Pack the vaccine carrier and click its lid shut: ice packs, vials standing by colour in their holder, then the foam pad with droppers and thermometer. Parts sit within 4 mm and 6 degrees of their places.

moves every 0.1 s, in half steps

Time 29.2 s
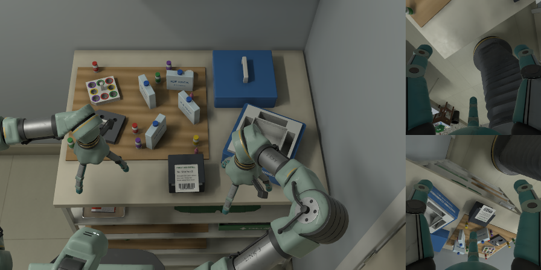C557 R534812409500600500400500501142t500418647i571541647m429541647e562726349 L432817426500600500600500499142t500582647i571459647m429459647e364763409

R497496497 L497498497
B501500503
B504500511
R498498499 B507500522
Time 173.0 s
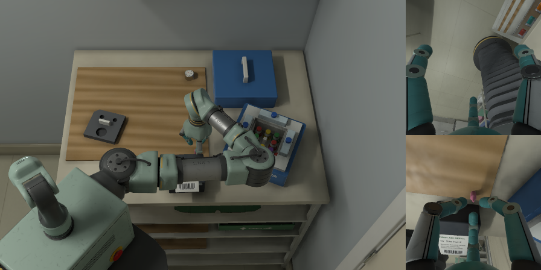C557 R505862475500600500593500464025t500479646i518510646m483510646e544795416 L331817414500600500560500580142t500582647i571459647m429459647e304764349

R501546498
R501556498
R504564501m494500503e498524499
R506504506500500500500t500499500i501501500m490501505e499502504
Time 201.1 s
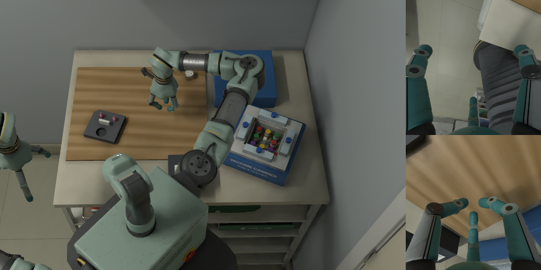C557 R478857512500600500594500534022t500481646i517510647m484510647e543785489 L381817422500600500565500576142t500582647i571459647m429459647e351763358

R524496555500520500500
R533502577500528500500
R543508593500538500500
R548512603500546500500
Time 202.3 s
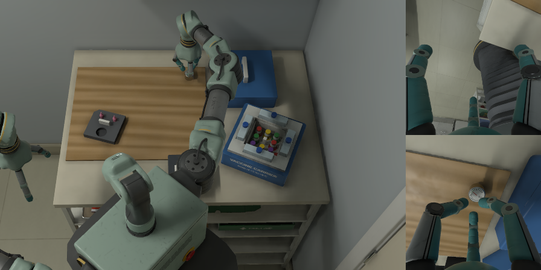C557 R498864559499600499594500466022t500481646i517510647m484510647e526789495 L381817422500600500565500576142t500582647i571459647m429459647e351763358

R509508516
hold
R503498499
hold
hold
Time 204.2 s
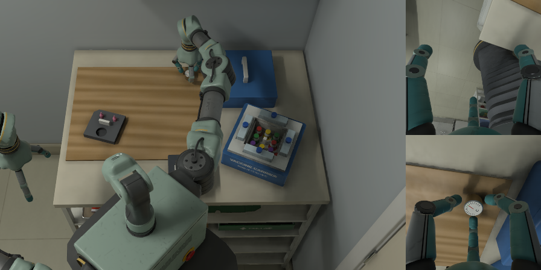C557 R499872561500600500594500465047t500468646i527516647m473516647e521794496 L381817422500600500565500576142t500582647i571459647m429459647e351763358

Ri495497500m505497500
Rt500504500
R499496496t500504500i495497500m505497500
Rt500504500i495497500m505497500
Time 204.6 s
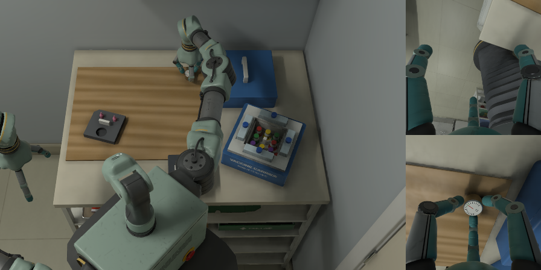C557 R499872561500600500594500465036t500473646i522513647m478513647e521794496 L381817422500600500565500576142t500582647i571459647m429459647e351763358

Rt500504500i495497500m505497500
Rt500501500i498499499m502499499
Rt500506498i491495496m509495496
Rt500512495i484491491m516491491
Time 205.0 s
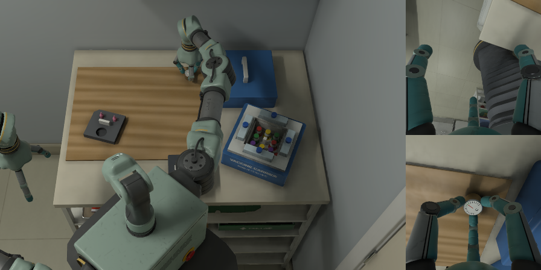C557 R499872561500600500593500465031t500475647i520511647m480512647e521794496 L381817422500600500565500576142t500582647i571459647m429459647e351763358

Rt500515493i480489489m520488489
hold
Ri482490491
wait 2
R502494494
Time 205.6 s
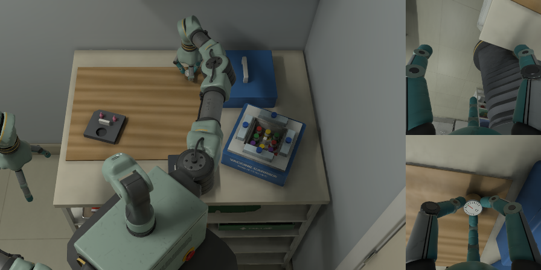C557 R499872561500600500594500465030t500476646i519511646m481511646e521794496 L381817422500600500565500576142t500582647i571459647m429459647e351763358

hold
hold
R500494494
hold
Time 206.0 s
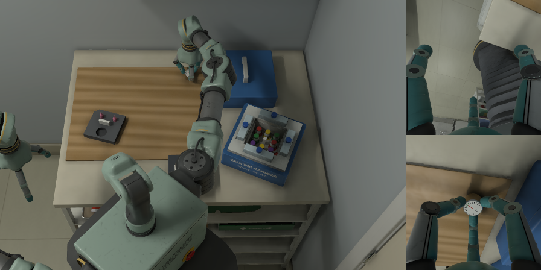C557 R499872561500600500594500465030t500476646i519511646m481511646e521794496 L381817422500600500565500576142t500582647i571459647m429459647e351763358

hold
hold
R492484487500496500500
R479472476500492500500
R454466455500482500500
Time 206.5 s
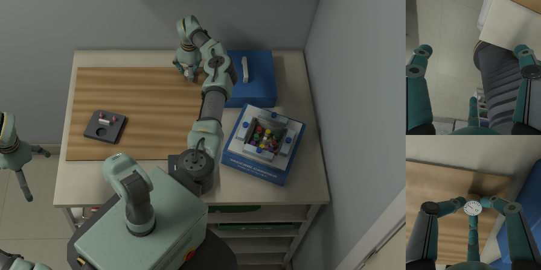C557 R497870560500600500594500466030t500476646i519511646m481511646e523793496 L381817422500600500565500576142t500582647i571459647m429459647e351763358

R431468435500472500500e520470498
R412472417500460500500
R404474410500452500500
R400476409500444500500
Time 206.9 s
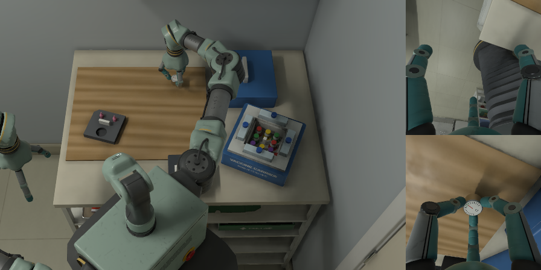C557 R484866548500600501599500487030t500476646i519511646m481511646e528787495 L381817422500600500565500576142t500582647i571459647m429459647e351763358

R400478409498440499500
R402478410498436499500
R402476410498434499500
R402476410499432502500
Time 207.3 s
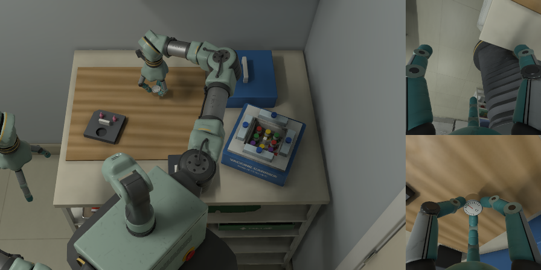C557 R466862532501600500597499524030t500476646i519511646m481511646e524785496 L381817422500600500565500576142t500582647i571459647m429459647e351763358

R400476409499432502500
R400476409499432502500
R400476409500434500500e423480510
R399476411500436500500e415478507
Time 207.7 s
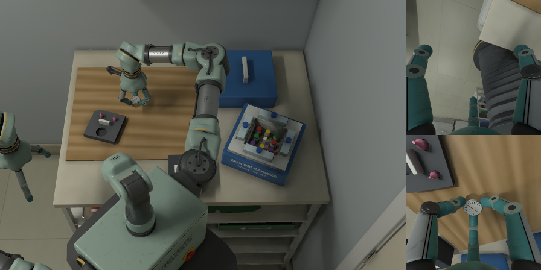C557 R449859517500600500579500561030t500476646i519511646m481511646e515782497 L381817422500600500565500576142t500582647i571459647m429459647e351763358

R399478411500438500500
R402486410498442499500
R404494410498446499500
R415514421500456500500
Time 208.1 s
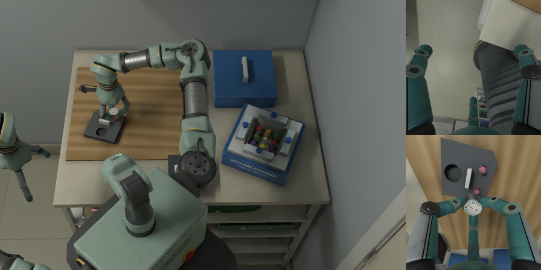C557 R431857502501600500552500585030t500476646i519511646m481511646e499779498 L381817422500600500565500576142t500582647i571459647m429459647e351763358

R429530434499464502500
R455540457499476502500
R477538475499484502500
R492526491
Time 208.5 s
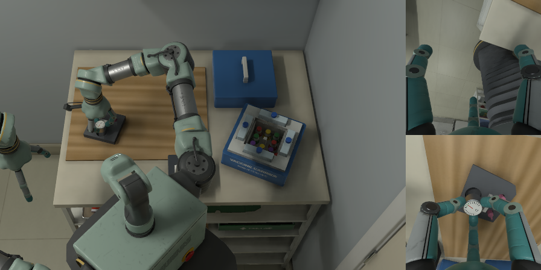C557 R421863493500600500536500593030t500476646i519511646m481511646e489782497 L381817422500600500565500576142t500582647i571459647m429459647e351763359

hold
hold
hold
hold
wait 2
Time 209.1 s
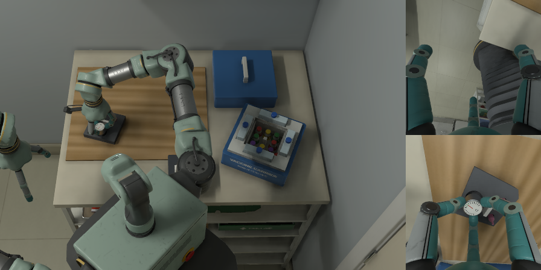C557 R421865493500600500535500594030t500476646i519511646m481511646e489784497 L381817422500600500565500576142t500582647i571459647m429459647e351763358

R501498498
hold
R501498498
Rt500514494i483489491m518488490
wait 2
R501500498501500498500
R501506498
R501510498
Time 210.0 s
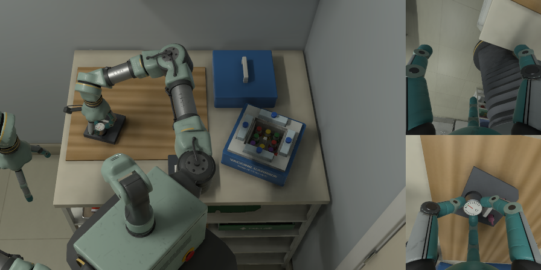C557 R421865493500600500535500594030t500476646i519511646m480511646e488784497 L381817422500600500565500576142t500582647i571459647m429459647e351763358

R501514498
R501516498
R501518498
R501516498
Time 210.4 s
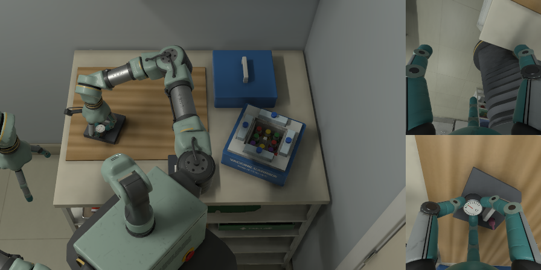C557 R421869494500600500535500594030t500476646i519511646m480511646e487786497 L381817422500600500565500576142t500582647i571459647m429459647e351763358

R501514496
hold
hold
R501498498
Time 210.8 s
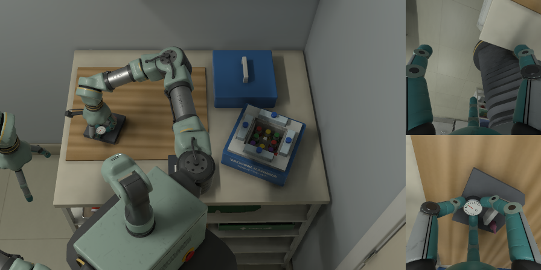C557 R421871494500600500535500594030t500476646i519511646m481511646e487787497 L381817422500600500565500576142t500582647i571459647m429459647e351763358

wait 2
Rt500508497i491494496m509494496
R499496497t500501500i499500500m501500500
R501494498t500499500i501501500m499501500
R501490498500502500500t500498500i502501500m498501500
R501478498500512500500t500496500i503502500m497502500
R501462498500528500500
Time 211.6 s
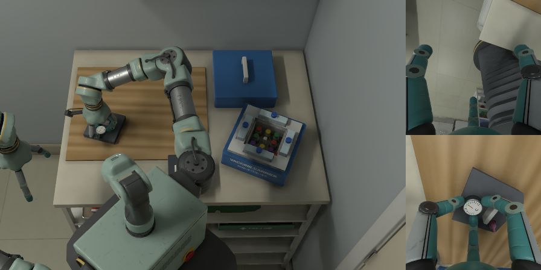C557 R421870494501600500537500593036t500473646i522512646m478513647e487786497 L381817422500600500565500576142t500582647i571459647m429459647e351763358

R503454505500554500500t500499500i503502500m497502500
R505456510500580500500
R508462520502598501500t500499500i502501500m498501500
R508468526502604501500t500499500
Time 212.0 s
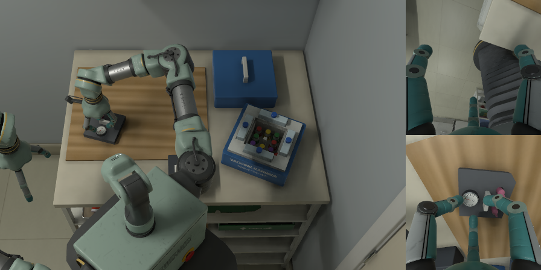C557 R422863496500600500571500570041t500471647i525514646m475514647e489784497 L381817422500600500565500576142t500582647i571459647m429459647e351763358

R509478529500596500500
R507488528500580500500
R507496517500550500500
hold
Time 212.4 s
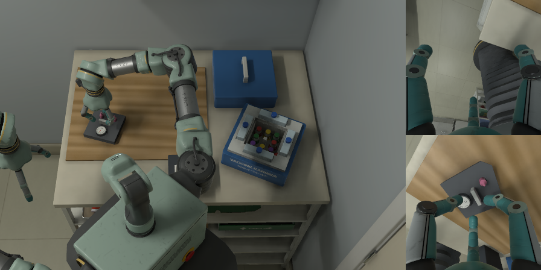C557 R423860501500600500596500527043t500471647i525515647m475515647e492785497 L381817422500600500565500576142t500582647i571459647m429459647e351763358

hold
hold
hold
hold
R499500496
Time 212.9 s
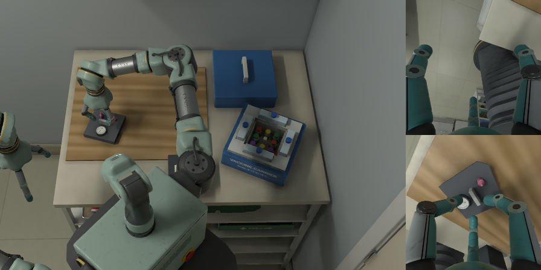C557 R423860501500600500597500525043t500471647i525515647m475515647e492785497 L381817422500600500565500576142t500582647i571459647m429459647e351763358

R501504496
R501510496
R501516496
R501524496
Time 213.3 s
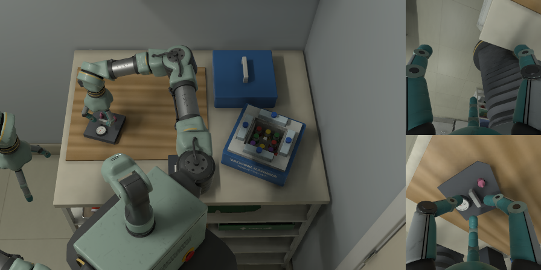C557 R423863501500600500597500525043t500471647i525515647m475515647e492786497 L381817422500600500565500576142t500582647i571459647m429459647e351763358

R501530498
R501528498
R501524498502500501500
hold
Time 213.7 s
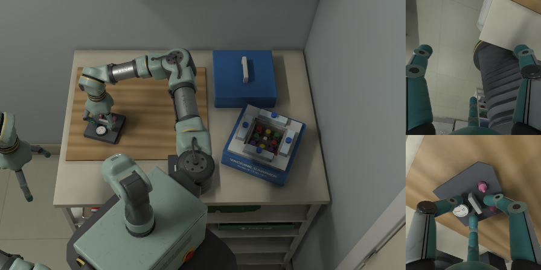C557 R423868501500600500597500525043t500471647i525515647m475515647e491789497 L381817422500600500565500576142t500582647i571459647m429459647e351763358

hold
R501498496
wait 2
Rt500505500i496498500m504497500
hold
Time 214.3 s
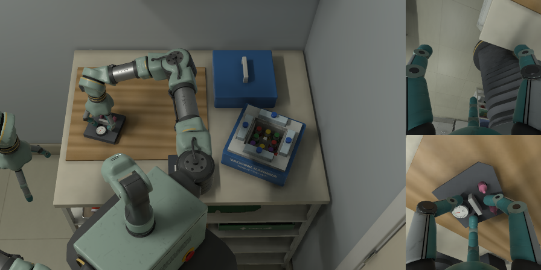C557 R423868501500600500597500525041t500471647i525514647m475514647e491789497 L381817422500600500565500576142t500582647i571459647m429459647e351763358

Rt500505500i496498500m505497500
Rt500505500i496497500m505498500
Rt500505500i496497500m505498500
Rt500505500i496497500m505497500
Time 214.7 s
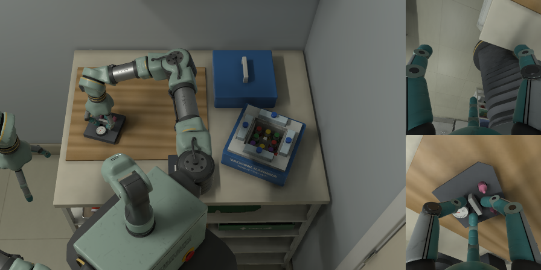C557 R423868501500600500597500525028t500478647i520511647m481511647e491789497 L381817422500600500565500576142t500582647i571459647m429459647e351763358

Rt500505500i496498500m505497500
Rt500505500i495498500m505497500
Rt500505500i495498500m505497500
Rt500505500i495497500m505497500
